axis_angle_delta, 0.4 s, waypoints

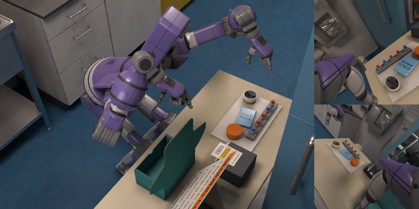R 449 -204 210, 0 0 -100, 94 34 0, 72, tips 15 -12 123, 16 106 124, 6 44 74, -10 40 66. L 593 195 167, -1 0 -100, -100 4 1, 54, tips 15 0 124, 16 -93 125, 6 -44 75, -10 -40 66. Base. Camera 1036 -1003 1275, -44 52 -73, 80 60 -6

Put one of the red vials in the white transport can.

right position: 0.0 0.0 0.0; gripper: 7.2; thumb: 0.0 0.0 0.0; index: 0.0 0.0 0.0; middle: 0.0 0.0 0.0; ring: 0.0 0.0 0.0
left position: 7.3 -3.1 -4.8; rotation: 0.08 -0.19 -0.98 2.4; gripper: 2.5; thumb: 0.0 -2.1 0.0; index: 0.0 2.1 0.0; middle: 0.1 0.1 0.0; ring: 0.0 0.0 0.0
base: 0.0 0.0 0.0
